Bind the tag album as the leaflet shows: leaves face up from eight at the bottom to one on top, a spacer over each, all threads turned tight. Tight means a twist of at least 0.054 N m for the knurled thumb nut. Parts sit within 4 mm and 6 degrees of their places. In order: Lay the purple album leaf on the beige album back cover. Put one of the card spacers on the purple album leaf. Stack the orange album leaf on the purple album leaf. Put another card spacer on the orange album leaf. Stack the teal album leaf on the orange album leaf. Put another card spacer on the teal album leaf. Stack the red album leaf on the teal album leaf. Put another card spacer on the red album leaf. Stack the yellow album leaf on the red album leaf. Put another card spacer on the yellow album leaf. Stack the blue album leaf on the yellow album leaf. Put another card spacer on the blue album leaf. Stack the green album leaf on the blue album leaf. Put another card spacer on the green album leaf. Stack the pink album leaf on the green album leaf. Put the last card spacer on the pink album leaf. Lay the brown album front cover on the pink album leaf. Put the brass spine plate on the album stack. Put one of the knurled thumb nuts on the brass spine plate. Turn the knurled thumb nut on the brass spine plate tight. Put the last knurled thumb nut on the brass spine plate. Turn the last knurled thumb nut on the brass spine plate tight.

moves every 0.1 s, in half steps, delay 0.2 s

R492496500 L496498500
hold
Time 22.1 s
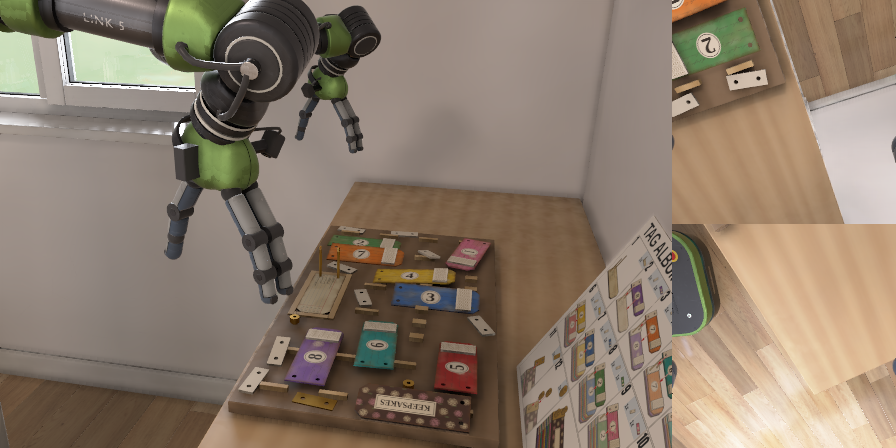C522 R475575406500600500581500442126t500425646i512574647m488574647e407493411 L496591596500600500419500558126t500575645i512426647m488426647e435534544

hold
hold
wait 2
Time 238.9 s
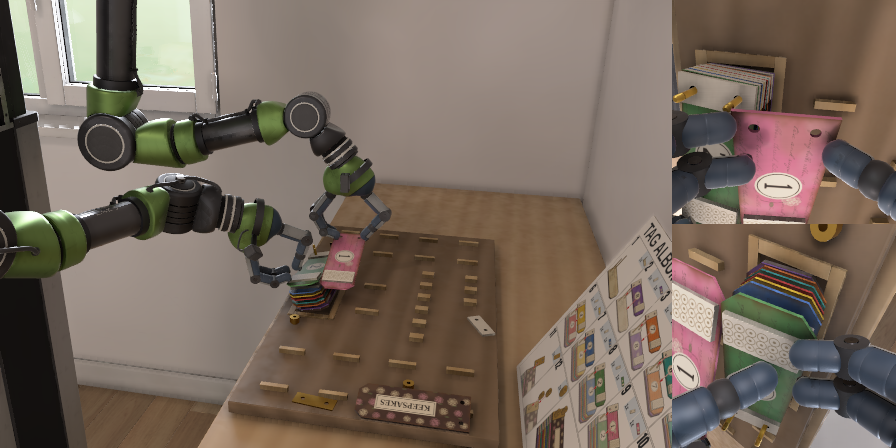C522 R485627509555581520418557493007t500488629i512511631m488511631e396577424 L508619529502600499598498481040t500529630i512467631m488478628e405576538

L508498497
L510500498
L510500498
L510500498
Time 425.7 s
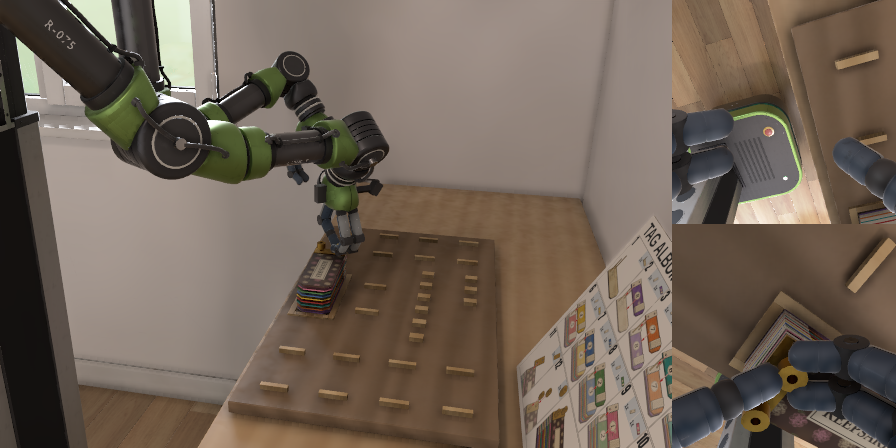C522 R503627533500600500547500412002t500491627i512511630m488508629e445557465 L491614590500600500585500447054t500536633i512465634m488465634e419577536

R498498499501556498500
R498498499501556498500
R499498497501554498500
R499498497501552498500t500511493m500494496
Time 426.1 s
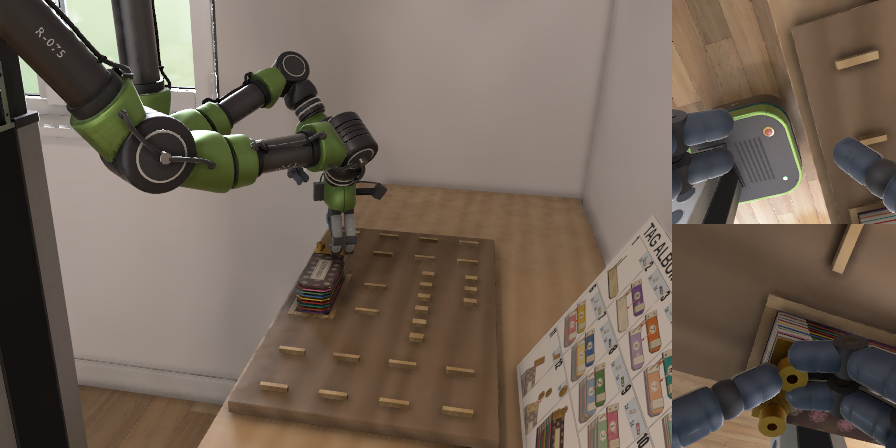C522 R503627533500600499519499402002t500491627i512511630m488508629e440561462 L490614590500600500585500447054t500536633i512465634m488465634e419577536

R499498497502538501500
hold
R496498498500490500500
hold
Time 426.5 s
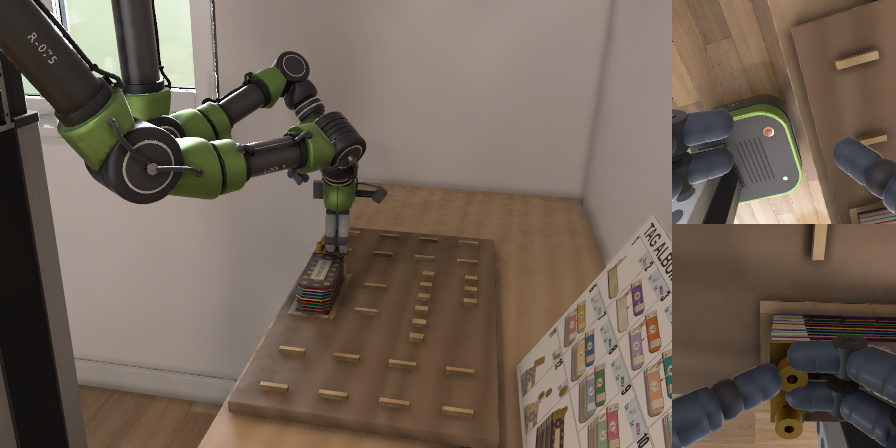C522 R504627534500600500491500400002t500491628i512511630m488508629e436563460 L491614590500600500585500447054t500536633i512465634m488465634e419577536

hold
hold
hold
R500498496501510498500
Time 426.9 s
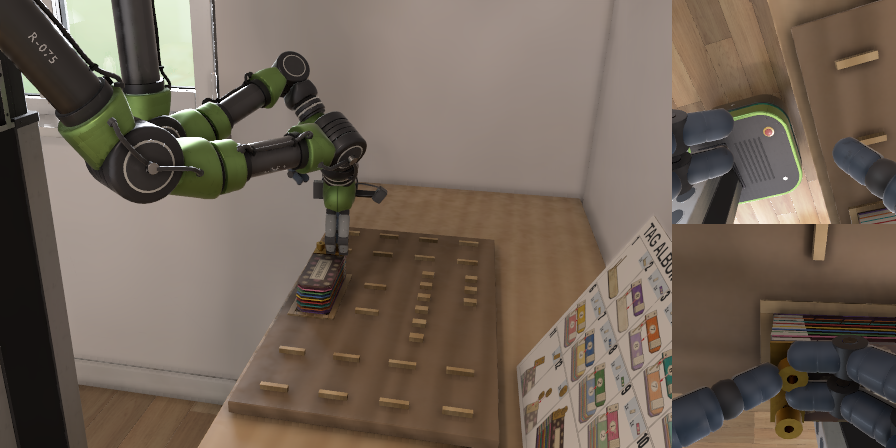C522 R504627534500600499495499400002t500491628i512511630m488508629e437563461 L491614590500600500585500447054t500536633i512465634m488465634e419577536

R500498496503522499500
R500498496503528499500
R498498495503528499500
R498498495501522498500
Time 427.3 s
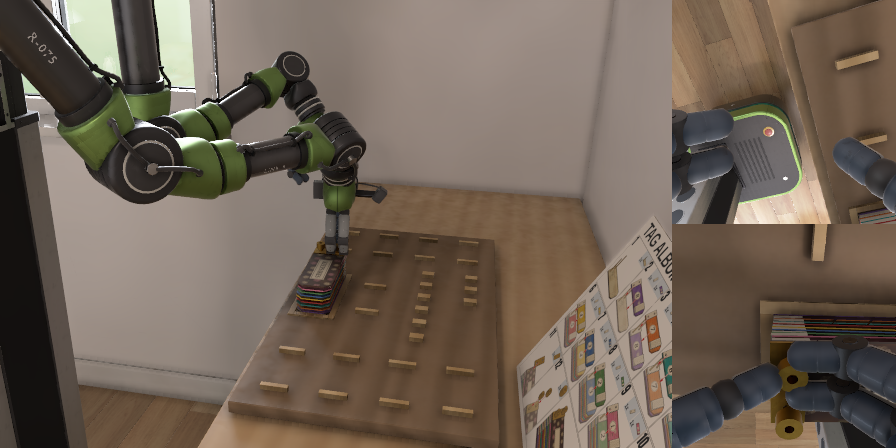C522 R504627534500600500492500400002t500491628i512511630m488508629e436563460 L491614590500600500585500447054t500536633i512465634m488465634e419577536

R498500495500514500500
R497500496500508500500
hold
hold
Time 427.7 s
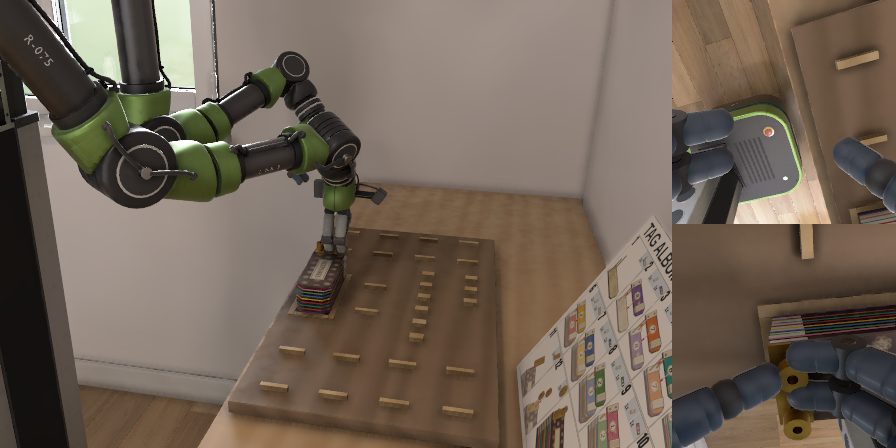C522 R504627533501600500480500402002t500490628i512510629m488508629e435564460 L490614590500600500585500447054t500536633i512465634m488465634e419577536

hold
R497500496500522500500
R498500495500544500500t500510494i500492496
R498500495500560500500t500506496i500495497m500496498
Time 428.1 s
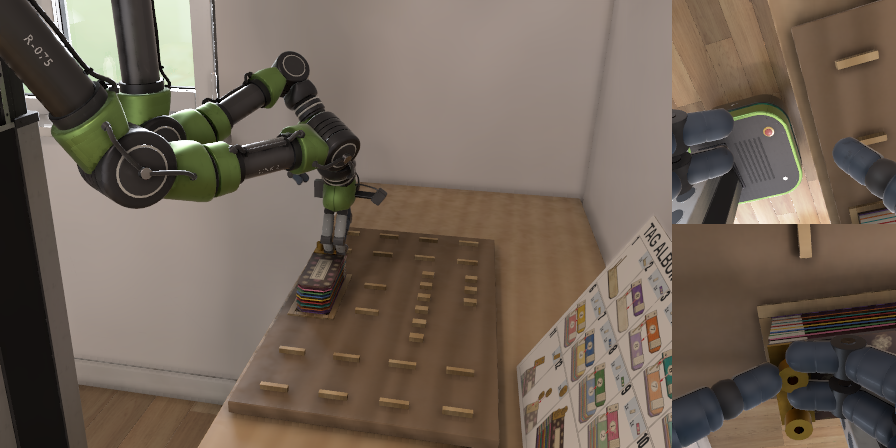C522 R504627533500600500478500402002t500491628i512510629m488509629e434564460 L491614590500600500585500447054t500536633i512465634m488465634e419577536

R498500495501556498500t500499500i500502500m500502500
R497500496501506498500t500494501i500507501m500505501
R495500497500444500500t500494501m500505501
R495498497500390500500t500495501i500506501m500505501
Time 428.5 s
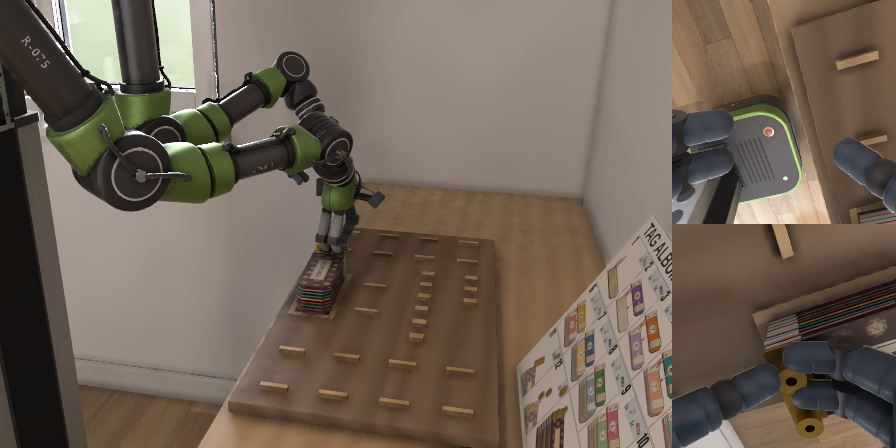C522 R504627533500600500455500411003t500489628i512508629m488511629e432566459 L491614590500600500585500447054t500536633i512465634m488465634e419577536

R496498500500358500500t500496501i500503501m500502501
R496496503502344501500i500501501
R496496503504338502500t500500501i500499500m500499500
R495494502505354503500t500505500i500495500m500495500
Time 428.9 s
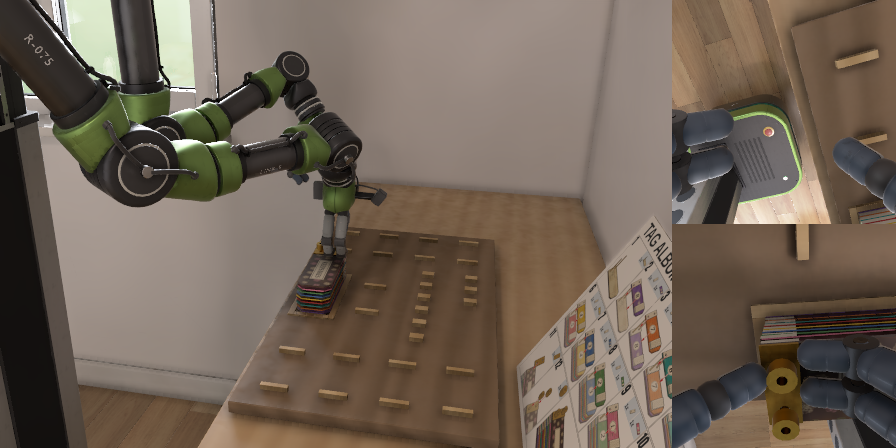C522 R504627532500600498494498400016t500482629i512516630m488516630e436563460 L490614590500600500585500447054t500536633i512465634m488465634e419577536

R493494501505384503500i500495500m500495500
R495496497503458504500t500501499i500495500m500495500
R495498493501540503500i500495500m500500499
R496500491499606502500i500495500m500500499
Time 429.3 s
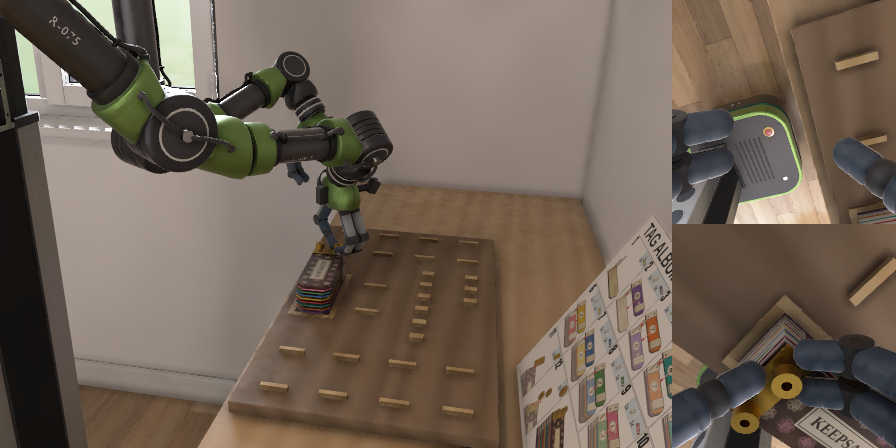C522 R504627534501600500567499425014t500482631i512513631m488513631e448553468 L491614590500600500585500447054t500536633i512465634m488465634e419577536

R497498494500644500500i500495500
R498496499501658498500t500502499i500500499m500499500
R499496502503658499500t500505497i500499498m500496498
R500496504504642497500t500505498m500497499
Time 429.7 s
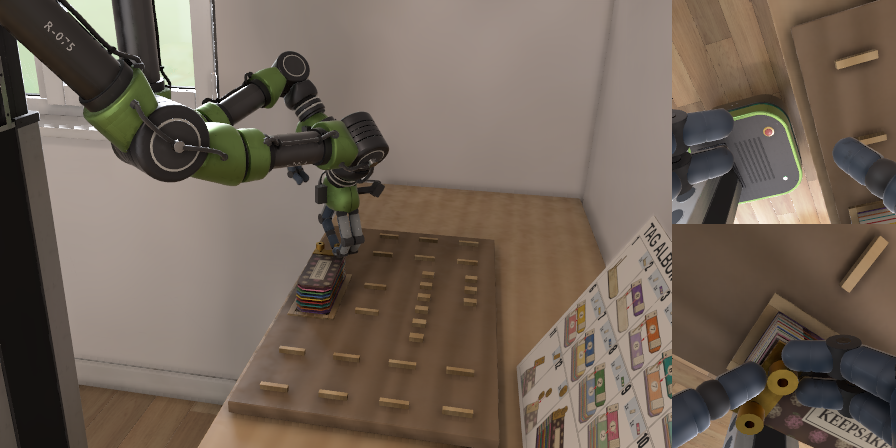C522 R504627533500600499538499408011t500482630i512507631m488513631e443558464 L490614589500600500585500447054t500536633i512465634m488465634e419577536

R500496504504618497500t500502499i500503500m500500499
R499496502505560496500t500500501i500507501m500504501
R497496501504486497500t500498501i500508501m500505501
R496498500501418498500i500507501
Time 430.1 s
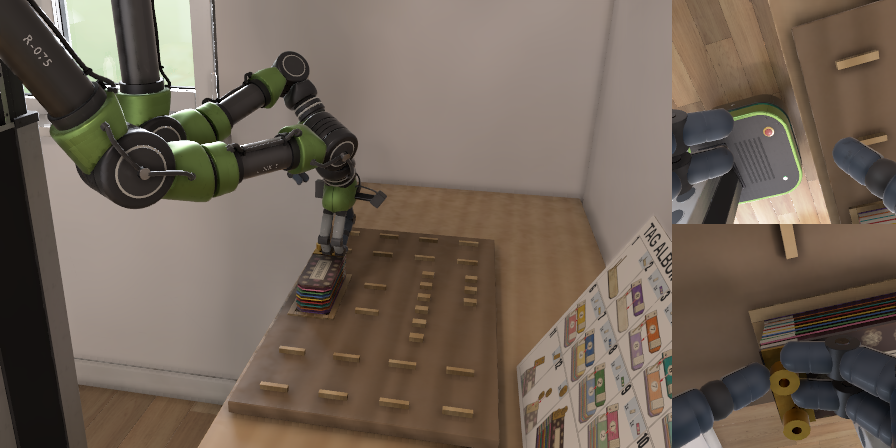C522 R504627533499600498463498407007t500485629i512507630m488511630e433565459 L491614590500600500585500447054t500536633i512465634m488465634e419577537

R496498500501374498500t500499500i500503500
R497498501503350499500
R497496501504338500500
R497494501504342502500i500495500m500495500
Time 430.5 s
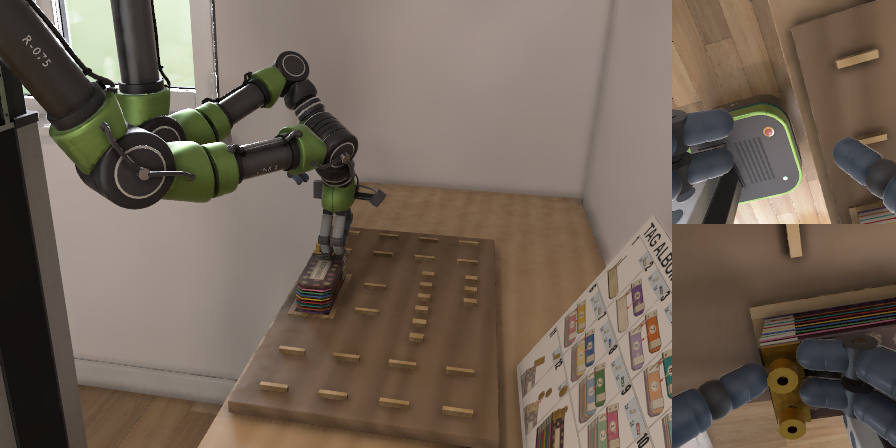C522 R504627532500600498484498401016t500483630i512516631m488515631e435564460 L490614590500600500585500447054t500536633i512465634m488465634e419577536

R495494502504368502500
R496494500503416504500i500495500m500495500
R496496500501500503500i500495500m500495500
R498496499502576501500i500495500m500495500
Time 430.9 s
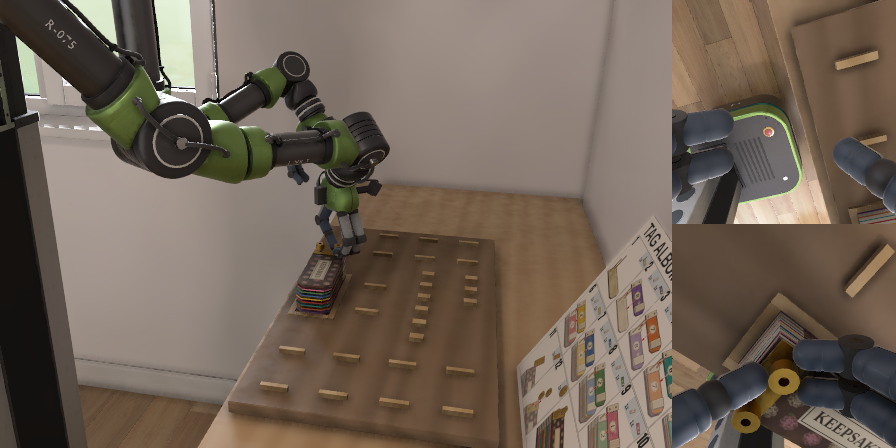C522 R504627533501600499561499421012t500483629i512512631m488513631e447555466 L491614590500600500585500447054t500536633i512465634m488465634e419577536

R498498499500630500500i500495500m500500499
R498496499502652501500t500501500i500500499m500498499
R497496501503658499500t500506497i500498498m500496497
R499496502503654499500t500507496i500497497m500494497
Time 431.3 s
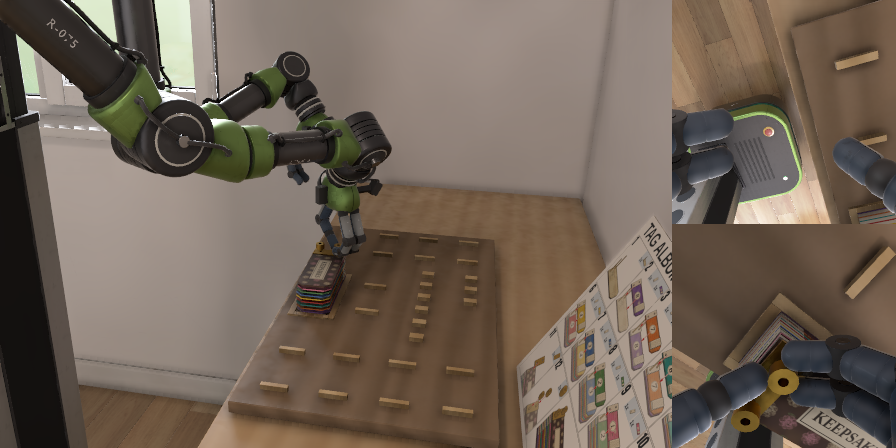C522 R504627533501600499547499412008t500483629i512507631m488510631e444557465 L491614590500600500585500447054t500536633i512465634m488465634e419577536

R500496504504630497500t500505497i500500499m500498498
R501496503505594496500t500501500i500505501m500504500
R499496502505522496500t500498501i500509501m500507500
R497496501502450496500t500497502i500510502
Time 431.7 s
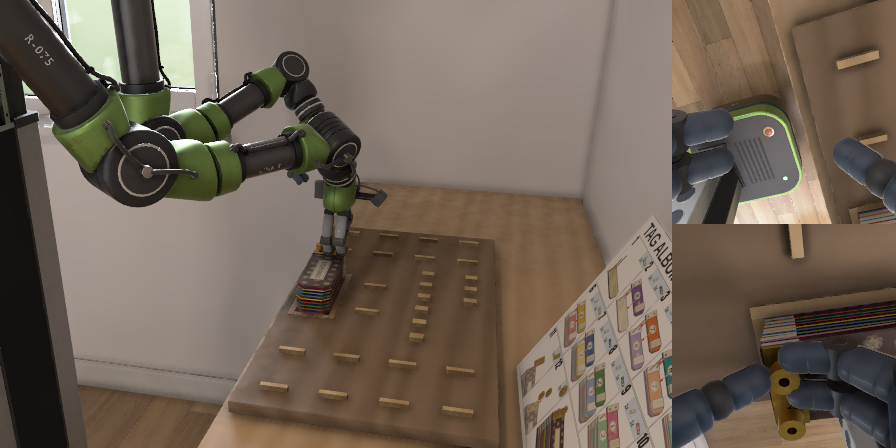C522 R504627533499600498463498407005t500486628i512506629m488509630e433565459 L490614590500600500585500447054t500536633i512465634m488465634e419577536

R496498500501392498500i500507501m500504500
R496498500500360500500i500503501
R497496501502344501500m500501501
R497496501504338502500
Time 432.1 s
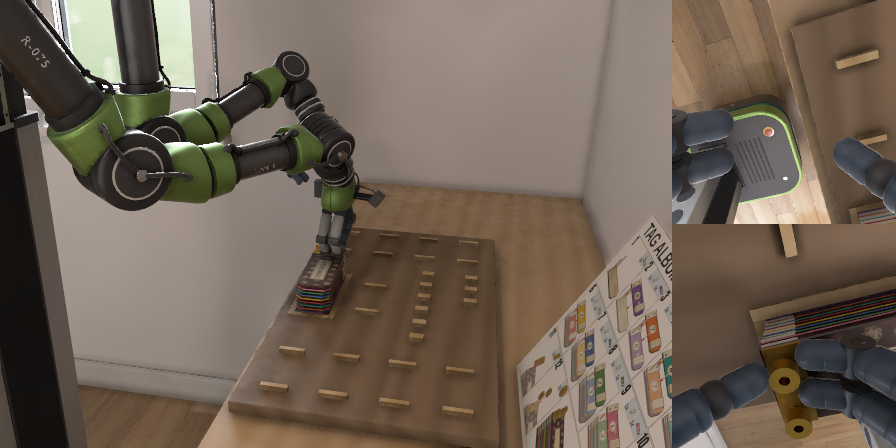C522 R504627533500600499475499403015t500483630i512515631m488515630e434565460 L490614590500600500585500447054t500536633i512465634m488465634e419577536

R495494502505354503500
R493494501505382503500
R494494499503422504500
R495494497501456503500
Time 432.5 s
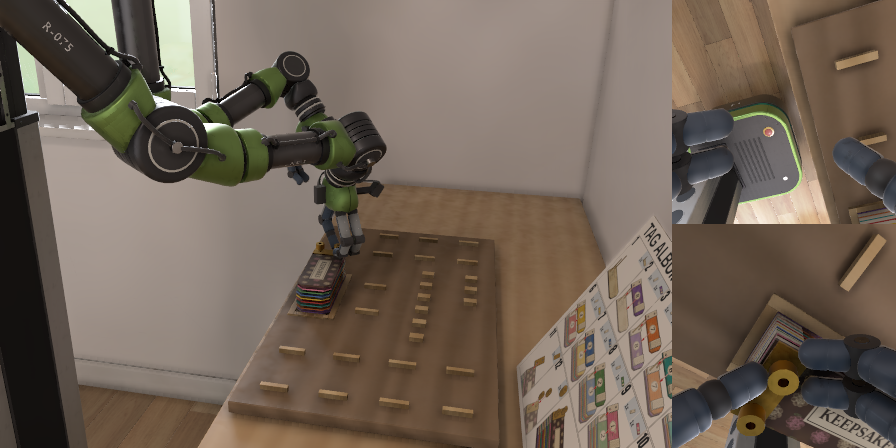C522 R504627533501600499554498416016t500483630i512516631m488516631e445556466 L491614590500600500585500447054t500536633i512465634m488465634e419577536

R496496498
hold
hold
hold
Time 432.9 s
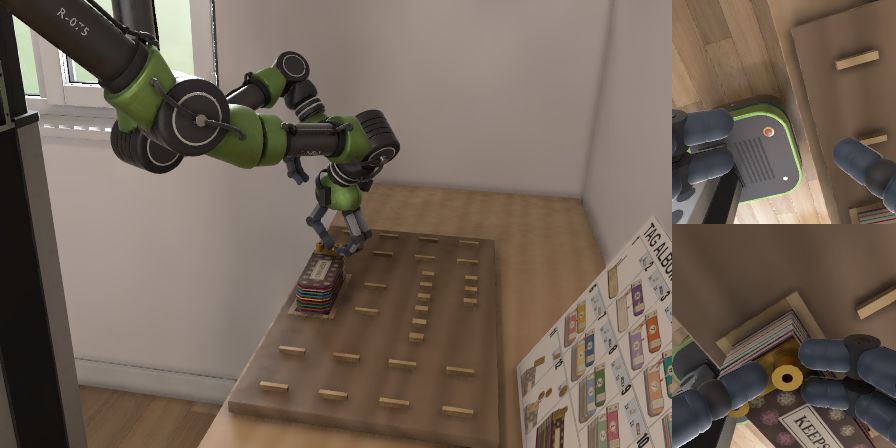C522 R503627533500600501579500439016t500483630i512516631m488516631e451549470 L491614590500600500585500447054t500536633i512465634m488465634e419577536

R496498498500504500500t500502500i500498500m500498500
R496498498500510500500t500505500i500494500m500495500
R496498498500520500500t500505500m500495500
R498500499501532498500t500505500i500494500m500495500
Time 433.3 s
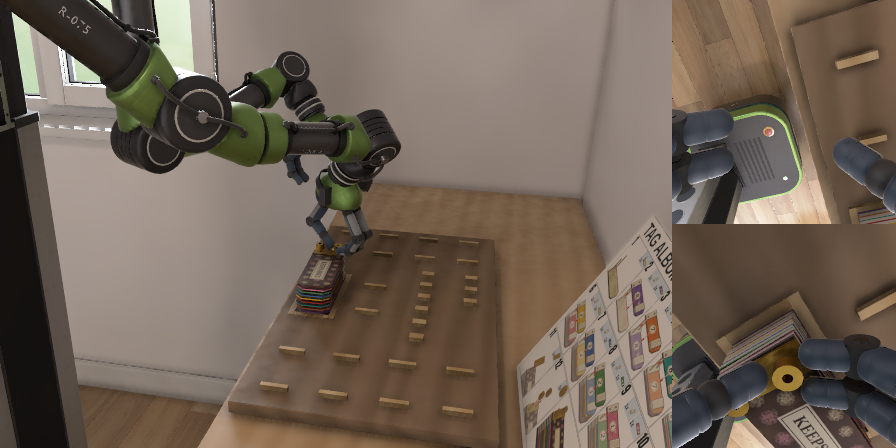C522 R503627533500600500580500439016t500483630i512516631m488516631e451549470 L491614590500600500585500447054t500536633i512465634m488465634e419577536

R498500499501542498500t500501499i500497499m500494499
R498498499501550498500t500501499i500499499m500499499
R498498499500554500500t500506496i500496497m500496497
R498498499500554500500t500512493i500492495m500493495
